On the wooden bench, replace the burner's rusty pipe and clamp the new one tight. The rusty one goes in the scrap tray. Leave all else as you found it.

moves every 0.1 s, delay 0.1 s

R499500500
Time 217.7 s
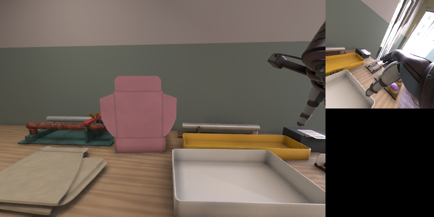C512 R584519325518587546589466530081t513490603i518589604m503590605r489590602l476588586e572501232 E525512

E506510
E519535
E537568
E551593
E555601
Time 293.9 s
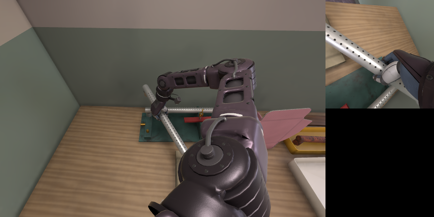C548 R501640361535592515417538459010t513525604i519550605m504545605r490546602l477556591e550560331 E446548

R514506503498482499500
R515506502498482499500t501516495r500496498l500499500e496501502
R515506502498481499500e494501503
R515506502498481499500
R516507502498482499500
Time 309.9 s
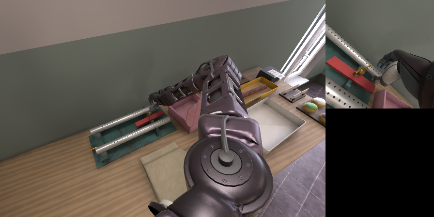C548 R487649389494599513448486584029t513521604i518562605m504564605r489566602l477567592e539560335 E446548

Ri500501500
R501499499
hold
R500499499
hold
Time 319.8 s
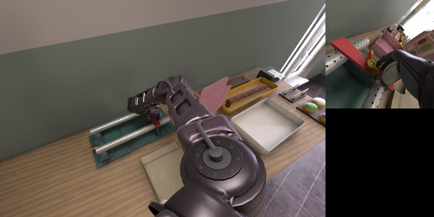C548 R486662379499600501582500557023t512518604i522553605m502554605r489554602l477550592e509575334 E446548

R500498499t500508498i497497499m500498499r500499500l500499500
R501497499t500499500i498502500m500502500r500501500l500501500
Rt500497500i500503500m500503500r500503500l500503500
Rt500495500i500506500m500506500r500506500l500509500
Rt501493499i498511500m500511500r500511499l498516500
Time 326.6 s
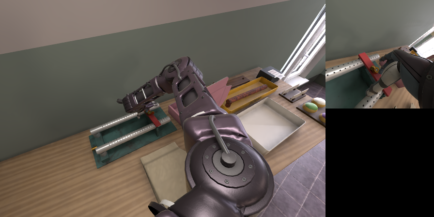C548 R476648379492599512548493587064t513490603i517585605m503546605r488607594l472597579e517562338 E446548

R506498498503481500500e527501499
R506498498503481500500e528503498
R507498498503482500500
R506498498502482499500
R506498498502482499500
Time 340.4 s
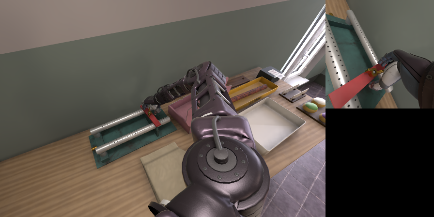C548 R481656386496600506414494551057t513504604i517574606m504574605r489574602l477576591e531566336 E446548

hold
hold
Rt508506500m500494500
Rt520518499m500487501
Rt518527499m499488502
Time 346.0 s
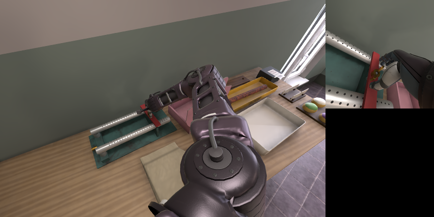C548 R480656385496600505472494596070t513500604i518586605m506579605r489586602l477583589e532567336 E446548

R499474497t500526499i499489502m498492500
R501463490504500502500t499503500i500498499m499496500r500495500l499499500
R502458481508500504500i500500499m500498501r500497500
R503457475512500505500i500498498
R503459472513500506500t500496500
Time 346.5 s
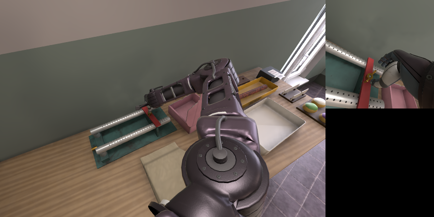C548 R481639380492599513473485595056t513507604i517577606m503574605r489575602l478573592e545560334 E446548

R502466474511500506500
R501475480509500505500
R500487489
hold
R499500500500500500500
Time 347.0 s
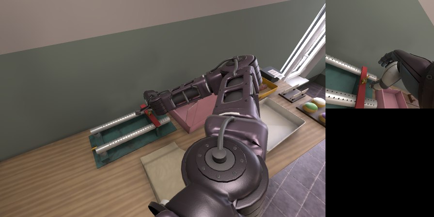C548 R481626371485595529475468591056t513505604i517574605m504574606r489575602l478573592e552557331 E446548

hold
hold
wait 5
R499500499
R499501499
hold
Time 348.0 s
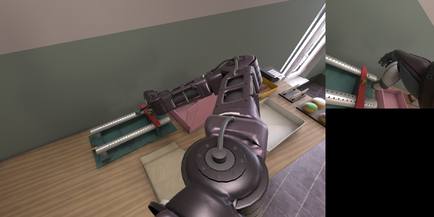C548 R481626372485595529475468591056t513505604i517574605m504574606r489575602l478573592e552557331 E446548

hold
R499499499
hold
hold
hold
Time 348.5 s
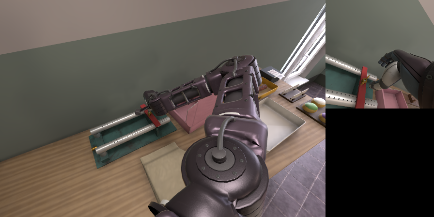C548 R481626372485595529475468591056t513505604i517574605m504574606r489575602l478573592e552557331 E446548

hold
hold
hold
hold
hold
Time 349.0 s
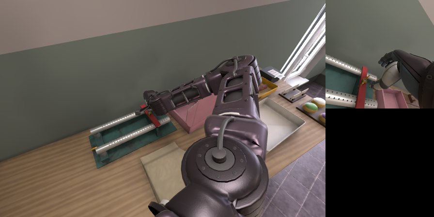C548 R481626372485595529475468591056t513505604i517574605m504574606r489575602l478573592e552557331 E446548

done
